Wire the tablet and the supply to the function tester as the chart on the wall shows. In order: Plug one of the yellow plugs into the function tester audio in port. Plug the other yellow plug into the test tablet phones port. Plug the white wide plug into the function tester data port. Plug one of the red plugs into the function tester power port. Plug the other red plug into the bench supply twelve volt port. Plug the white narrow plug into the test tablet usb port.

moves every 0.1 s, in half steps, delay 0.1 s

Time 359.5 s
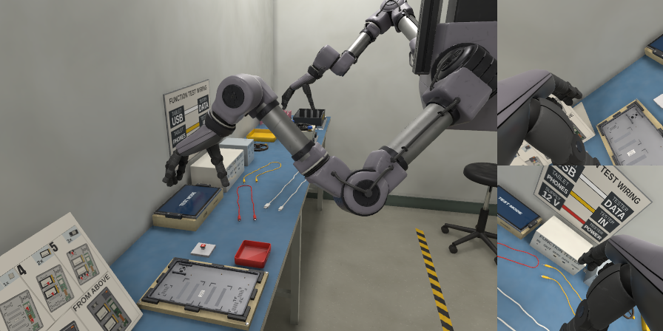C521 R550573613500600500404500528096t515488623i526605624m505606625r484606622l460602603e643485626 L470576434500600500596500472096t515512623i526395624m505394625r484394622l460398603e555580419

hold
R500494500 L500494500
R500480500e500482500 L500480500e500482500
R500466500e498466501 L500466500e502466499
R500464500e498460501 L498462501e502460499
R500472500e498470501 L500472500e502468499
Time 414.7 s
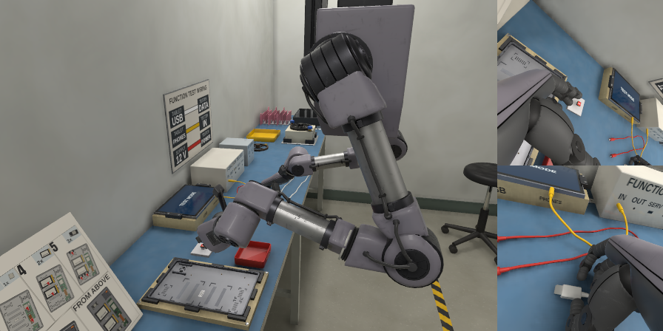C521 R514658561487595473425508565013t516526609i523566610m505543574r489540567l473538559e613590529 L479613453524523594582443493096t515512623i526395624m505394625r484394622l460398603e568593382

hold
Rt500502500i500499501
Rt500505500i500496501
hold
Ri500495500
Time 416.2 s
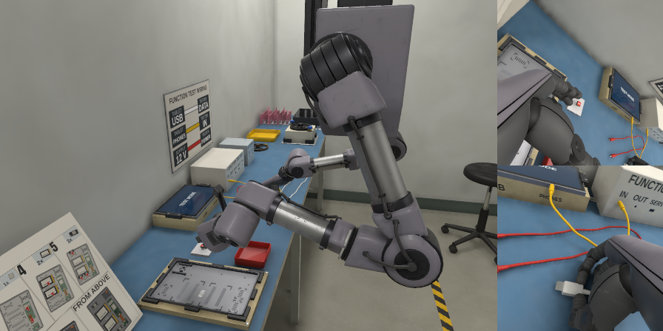C521 R514659561486595474425507565003t515533608i522558609m505544569r489540562l473538556e613590528 L479613453524523594582443493096t515512623i526395624m505394625r484394622l460398603e568593382

Rm500500497r500500497l500500498
R502502499
R502496499m500500497r500501498l500501498
R502488499
R500480500t503521489i498480486m500501498r500501498l500501498
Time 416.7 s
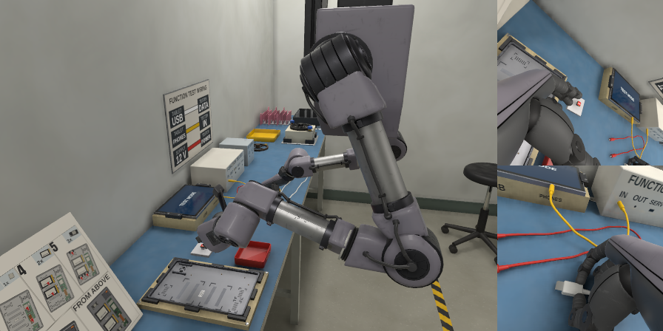C521 R514659561487595473425508565003t515533608i522558610m505544565r488541558l473538553e613590529 L479613453524523594582443493096t515512623i526395624m505394625r484394622l460398603e568593382

R498472501t503516492i499484490m500501498r500501498l500501498
R499454503t502511495i499488493m500501498r500501498l500501498
R501440506499502498500t501510495i499489493r500501499l500501499
R500450521500510500500r500501500
R497470533500520500500t502512494i499487492l500501500
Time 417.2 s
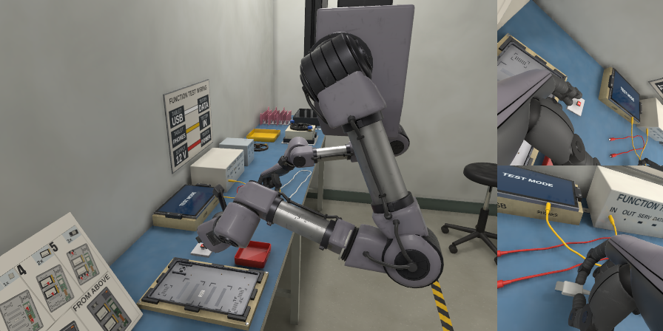C521 R514647562487596474426508566004t515533608i522558610m505545562r488542555l472540551e616587534 L479613453524523594582443493096t515512623i526395624m505394625r484394622l460398603e568593382

R498484544500530500500i499488493
R498494551500534500500t502510496i499489494
R497498554500534500500t502511495i499488493
R498500556502534499500i499489493
R499500557502536499500t502510496
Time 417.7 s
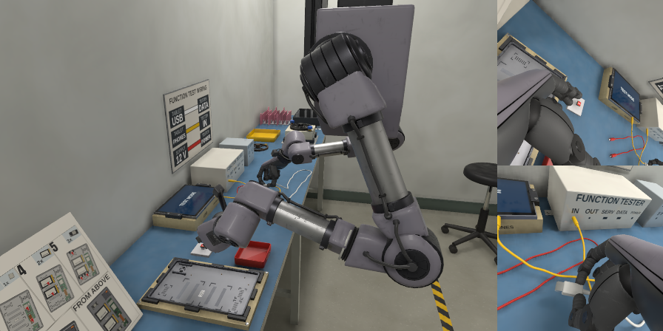C521 R513644575480595478448508585004t515533608i522558610m505545562r488543556l472541551e615585541 L479613453524523594582443493096t515512623i526395624m505394625r484394622l460398603e568593382

R498498556500534500500t502513494i499487492
R498498556500534500500t503515493i499485491
R498498556502536499500t502510495i499489493
R498498556502536499500t502511495i499488493
R497498554502534499500t502514493i499486491
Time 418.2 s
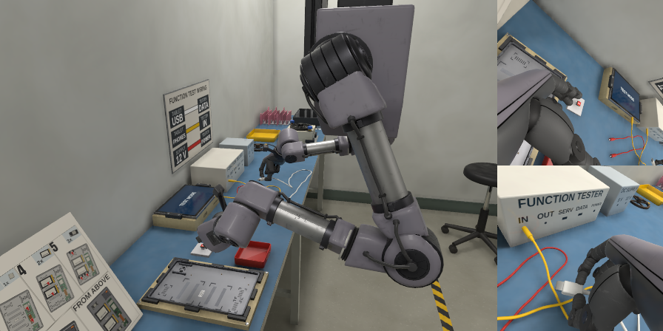C521 R513644591474595486478508597004t516533608i522558610m505545562r488543556l472541551e610586548 L479613453524523594582443493096t515512623i526395624m505394625r484394622l460398603e568593382

R498500556502534499500t501510496i499489494
R498500556502534499500t502512494i499487492
R498498556502534499500t502511495i499488493
R498498556500534500500
R497498554500534500500
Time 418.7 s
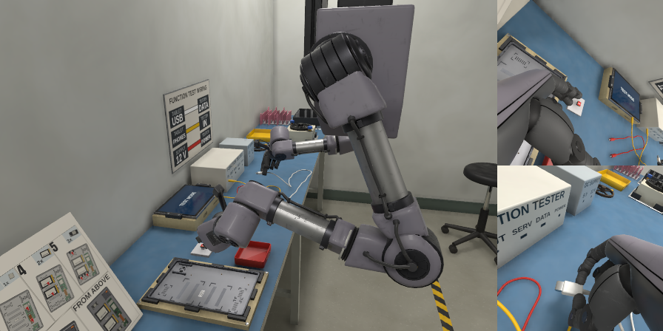C521 R512644606471596495511508599004t516533608i522558610m505545562r488543556l472541551e601588553 L479613453524523594582443493096t515512623i526395624m505394625r484394622l460398603e568593382

R497498554502536499500t501510496i499489494
R495498550502532499500t502512495i499487492
R497498545500528500500t502515493i499485490
R499500541500526500500t502514494i499486491
R498500535502522499500t501510496i499489494
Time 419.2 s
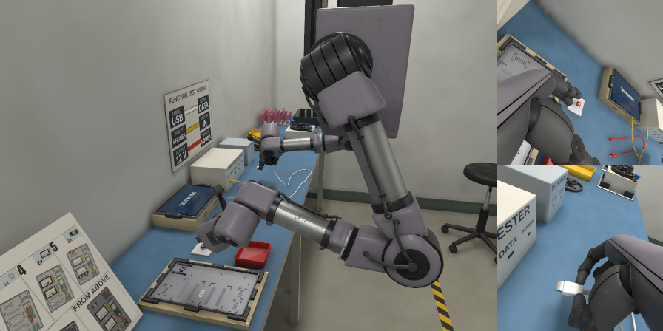C521 R511643620470595504539509591004t515533608i522558610m505545562r488543556l472541551e590589558 L479613453524523594582443493096t515512623i526395624m505394625r484394622l460398603e568593382

R498500526502518499500i499489493
R497498520500514500500
R499500514500510500500
R500500509
R501500502502502499500
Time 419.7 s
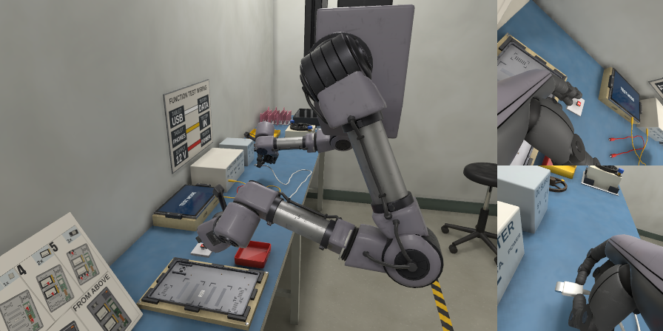C521 R510643627471595508551508585004t515533608i522558610m505545562r488543556l472541551e583590560 L479613453524523594582443493096t515512623i526395624m505394625r484394622l460398603e568593382

R501500502
hold
hold
R473512510502498499500
R448524516504498500500
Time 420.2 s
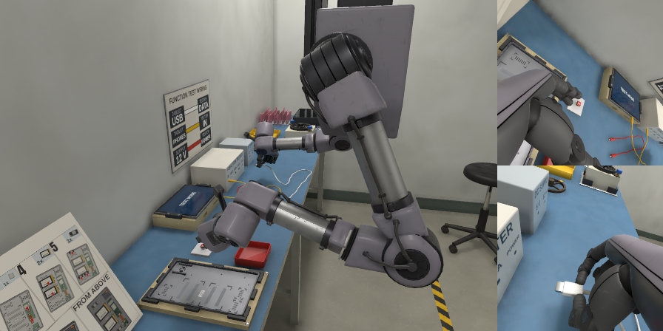C521 R510644627472596509552507585004t515533608i522558610m505545562r488543556l472541551e583590560 L480613453524523594582443493096t515512623i526395624m505394625r484394622l460398603e568593382

R434526517506498499500t502511495i499488492
R440526516506498499500t503514494i499486491
R459516513t503516492i499484489
R480504509t504518491i499482488
R491500505502500499500t503518491i499483488
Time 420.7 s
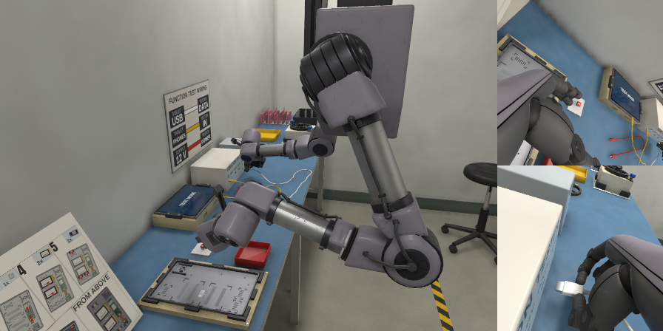C521 R496649632472595512551504586004t515533608i522558610m505545562r488543556l472541551e564593556 L479613453524523594582443493096t515512623i526395624m505394625r484394622l460398603e568593382

Rt502513494i499487491r500501499
Rt501510495i499489493
Rt502510496
R498500501r500499501
R494500501
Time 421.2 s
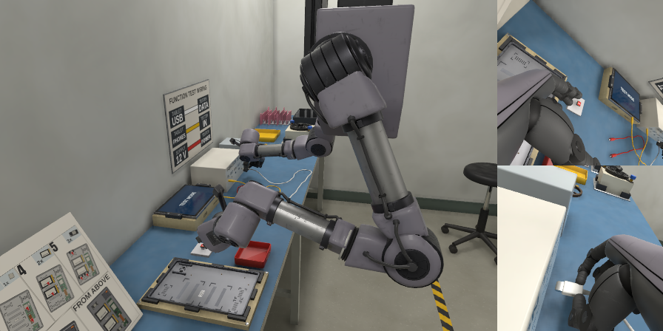C521 R496649632473595513551503586004t516533608i522558610m505545562r488544555l472541551e562593555 L479613453524523594582443493096t515512623i526395624m505394625r484394622l460398603e568593382

R488502499
R489502501
R492500502
R493500504
R492500502
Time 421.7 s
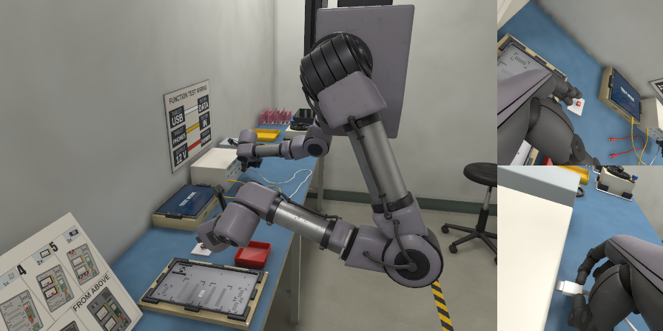C521 R493650632473595512551503586004t516533608i522558610m505545562r488543556l472541551e559593555 L479613453524523594582443493096t515512623i526395624m505394625r484394622l460398603e568593382

R494498501
R494498501
Rt502513495i499487492
R495498503t503515493i499485490
Rt503517492i499483489
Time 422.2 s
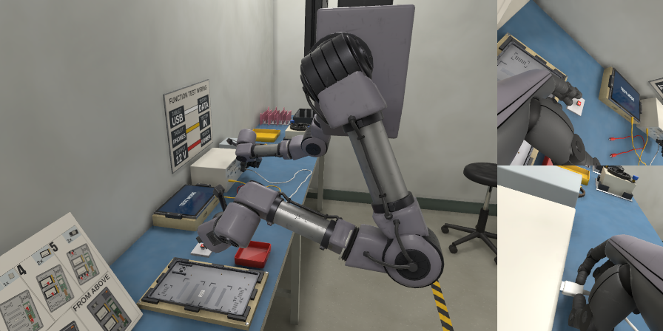C521 R492650633473595512551503586004t515533608i522558610m505545562r488543556l472541551e558593555 L480613453524523594582443493096t515512623i526395624m505394625r484394622l460398603e568593382

Rt504519490i499481487
R494498501t504523488i498479484
R488498504
R485496506
R487496505
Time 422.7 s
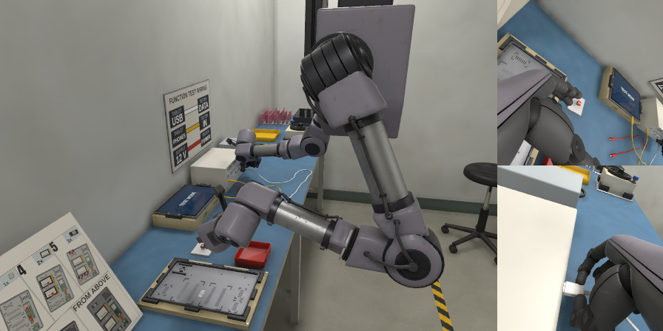C521 R492650633473596512551503586003t513533608i522558610m505545562r488543556l472541551e557593555 L480613453524523594582443493096t515512623i526395624m505394625r484394622l460398603e568593382

hold
hold
R486496503
R482496505
R480496504t508522488
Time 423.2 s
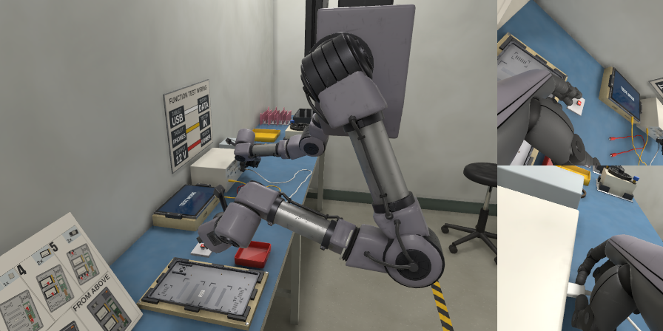C521 R491649633473596512551503586003t512534608i522558610m505545562r488543556l472541551e556592555 L480613453524523594582443493096t515512623i526395624m505394625r484394622l460398603e568593382

R480496504
R480494504
hold
hold
hold
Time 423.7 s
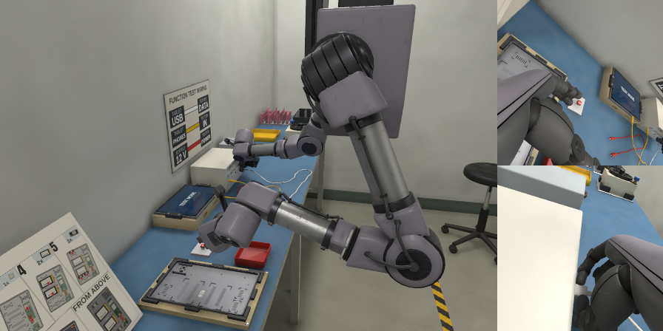C521 R490650633473596512551503586003t511534608i522558609m505545562r488543556l472541551e554592555 L480613453524523594582443493096t515512623i526395624m505394625r484394622l460398603e568593382

Rt510522487i498478483
hold
R482494505
R479494507
hold
R483494507
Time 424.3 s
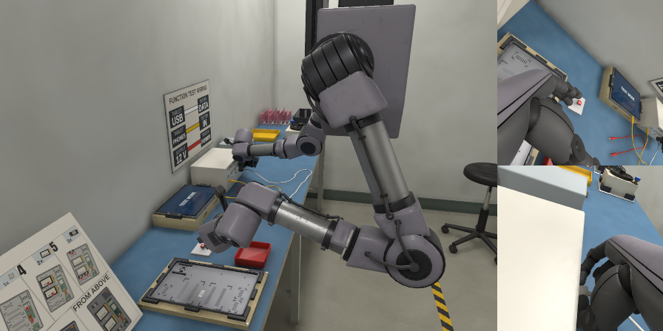C521 R489649634473596512551503586003t511534608i522558609m505545562r488543556l472541551e553592555 L480613453524523594582443493096t515512623i526395624m505394625r484394622l460398603e568593382

Rt511522487
hold
hold
R493496504
R500498500t510520489i499480485
R503500501500500500500t505510496i499490494
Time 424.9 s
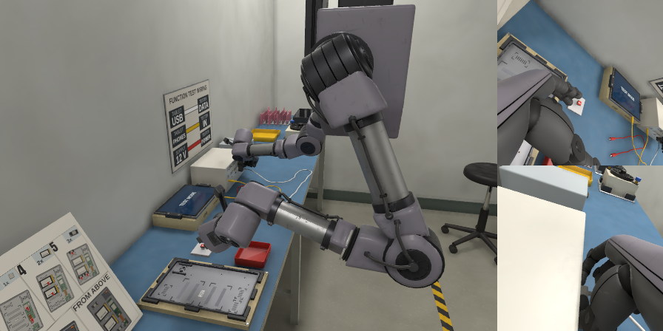C521 R489649634473595512551503586003t512534608i522558609m505545562r488543556l472541551e553592555 L480613453524523594582443493096t515512623i526395624m505394625r484394622l460398603e568593382

Rt499500500i500499500
Rt499499500i500501500
hold
Rt500499500i500501500
Rt500498500i500502500
R500500500t501495500i501506500m500499502r500499502l500499501
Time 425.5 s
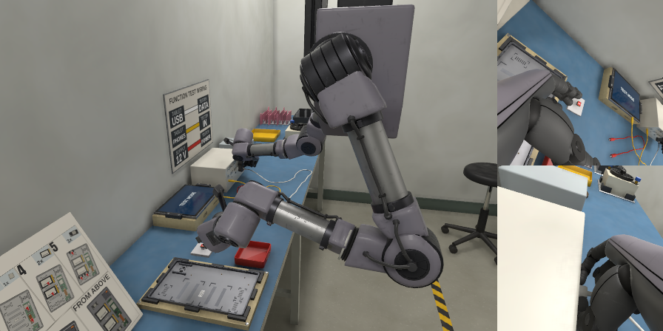C521 R489649634473596512551503586006t511531609i522559610m505545562r488543556l472541551e554592555 L479613453524523594582443493096t515512623i526395624m505394625r484394622l460398603e568593382

Rt503495500m500499506r500499505l500499504
Rt503498500r500499505l500499504
Rt503500500m500500506r500499506l500499505
R504488498m500500506r500499505l500499504
R510472497m500500505r500499504l500499504
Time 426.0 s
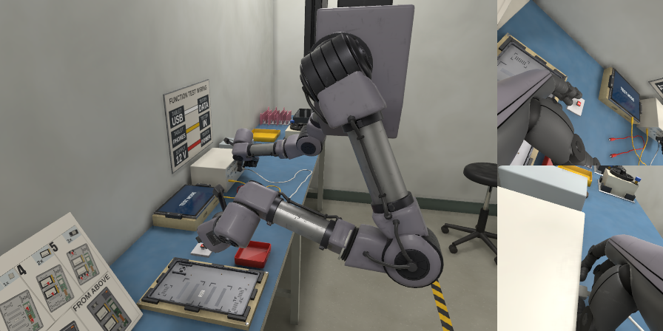C521 R489649634473596512551503586012t515527608i523565610m505544570r489541563l473539556e554592555 L479613453524523594582443493096t515512623i526395624m505394625r484394622l460398603e568593382

R531466490t500497500i500504500m500500503l500499503
R555466480498502501500t500493501i501507500
R571472471496502500500t500490501i501510500m500500501
R573478471494500501500t500490501i501509500
R561482474t500494499
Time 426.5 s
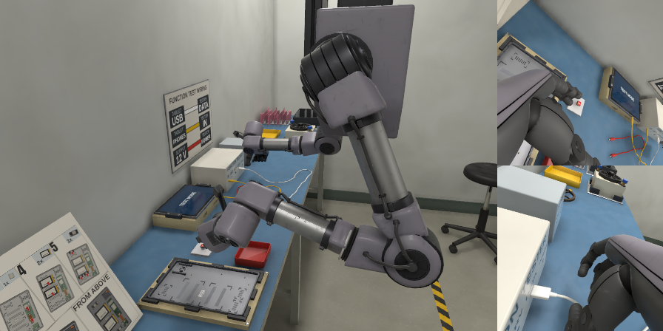C521 R502641629473596511551505586025t515519609i523574610m505544574r489540566l473538560e569592558 L480613453524523594582443493096t515512623i526395624m505394625r484394622l460398603e568593382

R551486480496502502500
R535492486
R522494491497500499500
R511496494
hold
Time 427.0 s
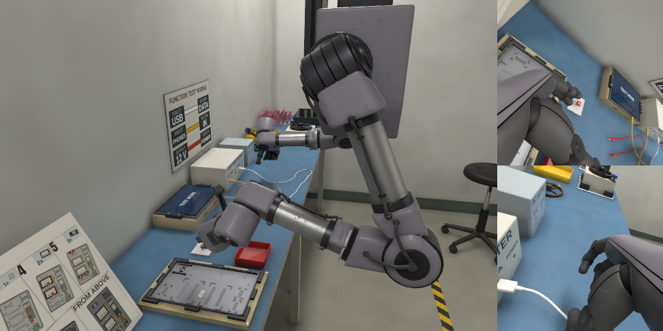C521 R512638624472596509552507585031t515515608i524578610m505544574r489540566l473538560e586588561 L479613453524523594582443493096t515512623i526395624m505394625r484394622l460398603e568593382

R500500500
hold
R500500500t501501500i500499500
R496500475500482500500t501505500i500495500
R491498441500458500500t500508500i499492500
R491498419500446500500t500510500i499490500
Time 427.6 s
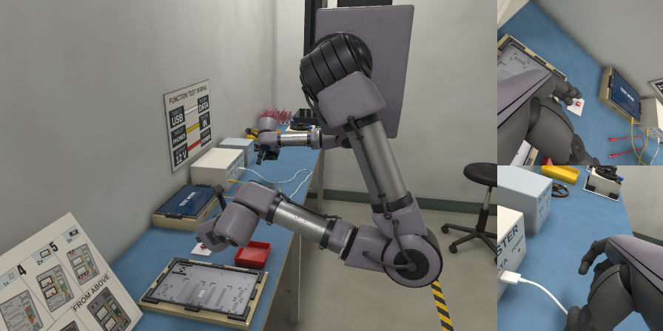C521 R511637620471596506543507590026t516518608i523575610m505544574r489540566l473538560e588588561 L479613453524523594582443493096t515512623i526395624m505394625r484394622l460398603e568593382

R489498415498444501500t500509500i500495500
R486498414498442501500t500502500i499495500
R486498414498440501500
R486498414498442501500t500499500
R486496414498442501500t500501500
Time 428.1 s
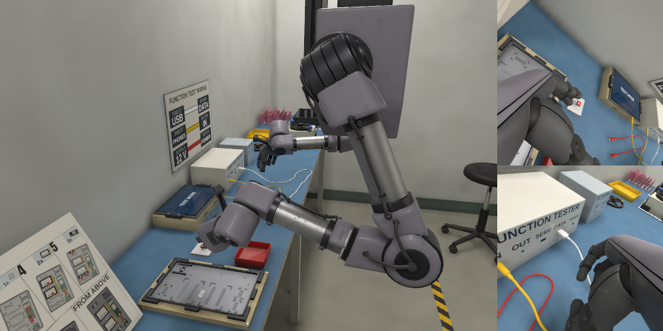C521 R508637597473596491491507599014t515525608i523565610m505544574r489540566l473538560e602587553 L479613453524523594582443493096t515512623i526395624m505394625r484394622l460398603e568593382

R486496414498442501500t500503500
R486498414498442501500t500501499i500497498
R484498414498440501500t500499500i500499500
R484498414498440501500t500500499i500499500
R485498415498442501500t500502501i500501501
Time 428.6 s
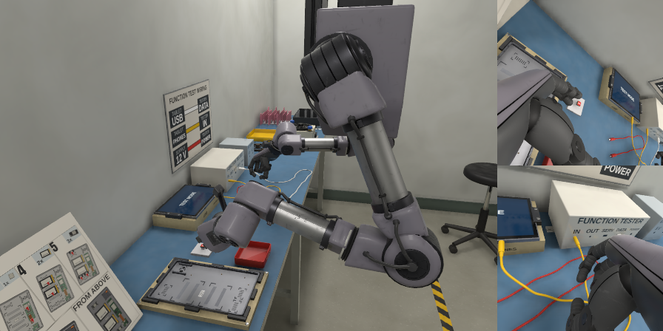C521 R505636573482596478441507581012t516527608i522563609m505544574r489540566l473538560e608588544 L479613453524523594582443493096t515512623i526395624m505394625r484394622l460398603e568593382

R485498413497442499500t500502500i500501500
R485502415497444499500
R484510418498444501500
R487522428498450501500
R488532439497458499500
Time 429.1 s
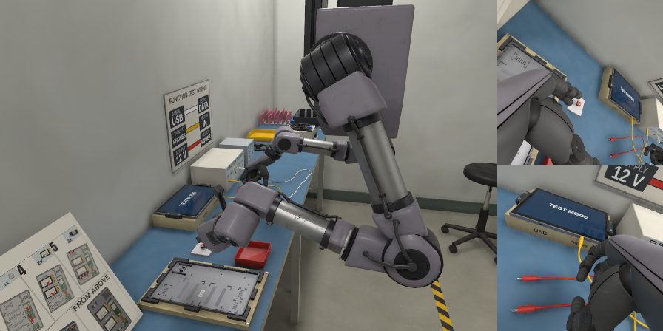C521 R502637550495596472409507540010t516529608i522564610m505544574r489540566l473538560e605594531 L479613453524523594582443493096t515512623i526395624m505394625r484394622l460398603e568593382

R491528457497470499500
R495518473498482501500
R498510488500492500500
R500504496
hold
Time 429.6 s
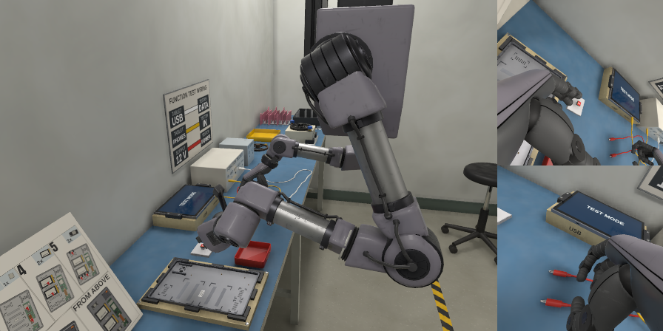C521 R501643542501596471403508522010t516529608i522564610m505544574r489540566l473538560e600597523 L479613453524523594582443493096t515512623i526395624m505394625r484394622l460398603e568593382

hold
R500528491
R500556482
R501558481
R501550486
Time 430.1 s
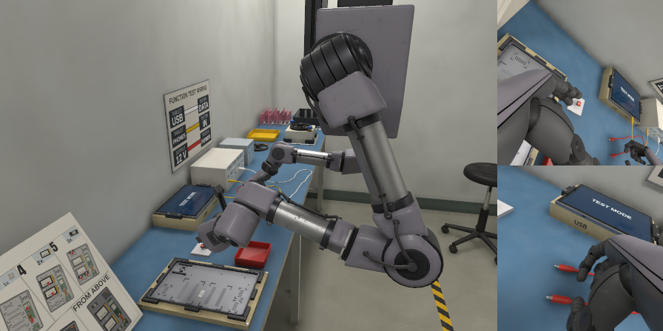C521 R501650539501596471403508522010t516529608i522564610m505544574r489540566l473538560e599598519 L479613453524523594582443493096t515512623i526395624m505394625r484394622l460398603e568593382

R501538493
R501526497
R500520500
R500518500
R500512500
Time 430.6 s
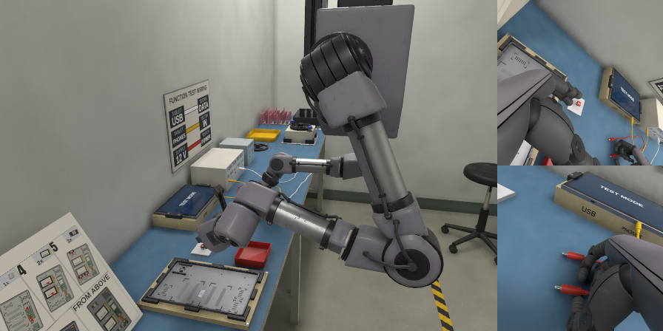C521 R501659538501596471403508522010t516529608i522564610m505544574r489540566l473538560e597598516 L479613453524523594582443493096t515512623i526395624m505394625r484394622l460398603e568593382

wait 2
Rt500501500i500500501
Rt500504500i500496501
hold
Rt500504500i500496500
Ri500495500
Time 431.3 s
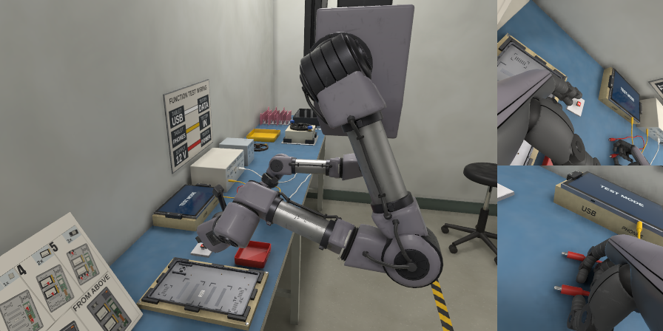C521 R500659538501596471403507522006t516531608i522562609m505544574r489540566l473538560e597599515 L479613453524523594582443493096t515512623i526395624m505394625r484394622l460398603e568593382

Rt500502500
Rt500502500i500496500
Rt500503500i500495500
Rt500499500
Rt500500499i500499500
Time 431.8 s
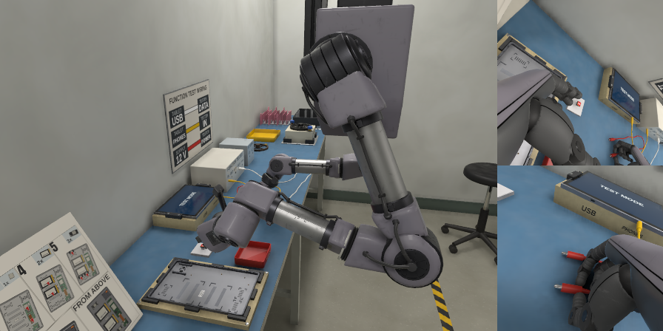C521 R500659538501596471403507522001t516534608i522557609m505544574r489540566l473538560e597599515 L479613453524523594582443493096t515512623i526395624m505394625r484394622l460398603e568593382

Rt500503498i500498498m500500498r500500499l500500499
Rt501507497i500496497m500500497r500500497l500500497
Rm500500497
Ri500495498m500500497r500500497l500500498
Rm500500497r500500497l500500498
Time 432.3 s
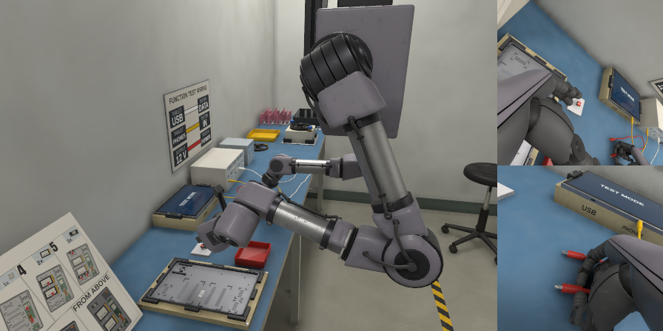C521 R500660538501596471403508522000t516536607i522556608m505544571r489540563l473538557e597599515 L479613453524523594582443493096t515512623i526395624m505394625r484394622l460398603e568593382

Rm500500497l500500498
Ri500494498m500500497r500500497l500500498
R502500499t501506498i500494497m500500497l500500498
R502494499t501507498i500493497m500500497r500501497l500501498
R502486499t501506498m500500497l500501498
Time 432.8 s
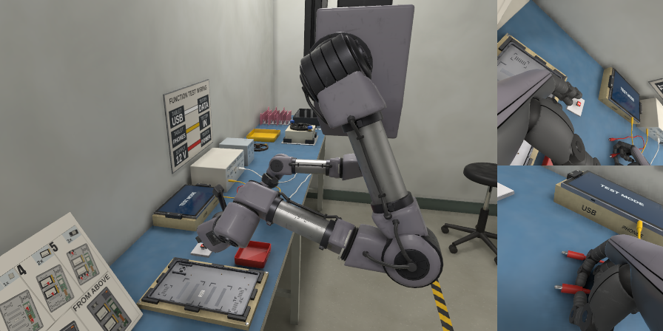C521 R500660538501596471403508522000t516536607i522555609m505544567r489540559l473538554e597599515 L479613453524523594582443493096t515512623i526395624m505394625r484394622l460398603e568593382

R500478500t501504499i500496499r500501498l500501498
R501468502t501503499i500497499m500501499r500502499l500501499
R500452504m500501500r500501500
R501442511500502500500m500500501r500500501
R503452528500514500500
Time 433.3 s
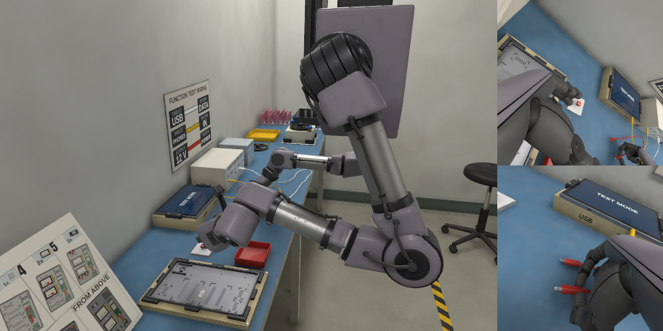C521 R501652538501596471403508522000t515535608i522555610m505545564r488542556l472539552e598598516 L479613453524523594582443493096t515512623i526395624m505394625r484394622l460398603e568593382

R507470544500526500500
R509488556500532500500l500500501
R510496565500534500500i500497498
R511498567500534500500i500496498
R511500567500536500500i500497498
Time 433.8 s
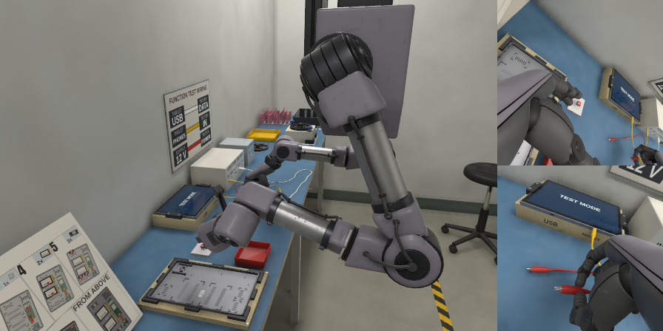C521 R502645551495596471410508543000t515535608i522555610m505544565r488542557l472539553e604595527 L479613453524523594582443493096t515512623i526395624m505394625r484394622l460398603e568593382

R511500567500538500500t501504498i500496497
R511500567501538502500t501505498i499495497m500501499l500500499
R511500567503536501500t501506498r500501499
R511498567502536499500t502507497i500494497l500501499
R511498567500536500500i500493496m500500499l500501499
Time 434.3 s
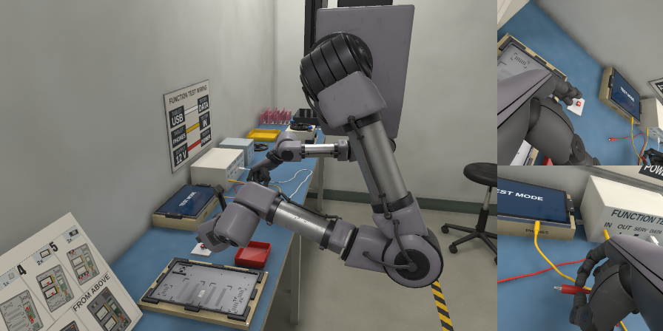C521 R505644569485595474430508571000t515536608i522555609m505545564r488542557l472539552e608590539 L479613453524523594582443493096t515512623i526395624m505394625r484394622l460398603e568593382

R511498567500536500500t502507497
R511500567502536499500t501505498i500495497r500500499
R510500565503536501500t501504498i500496498
R510500565503536501500t501505498i500495497
R510500565502536499500t501504498i500496498
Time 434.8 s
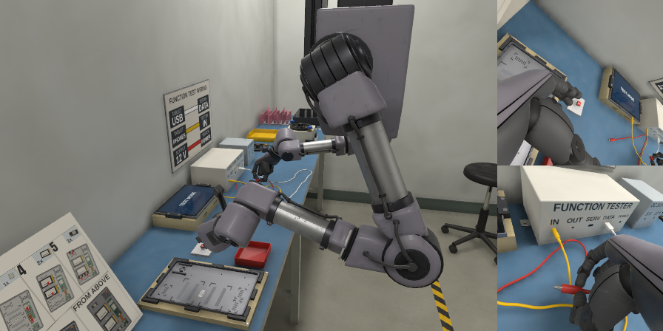C521 R507644588477595481458508590000t515536608i522555609m505545563r488543556l472540551e607586550 L479613453524523594582443493096t515512623i526395624m505394625r484394622l460398603e568593382

R510498565500536500500t501505498i500495497
R510498565500536500500t501506497
R511498567502536499500t501503498i500497498
R510498565502536499500t501503499m500500501r500500501
R510500565500536500500t501504499i500496498
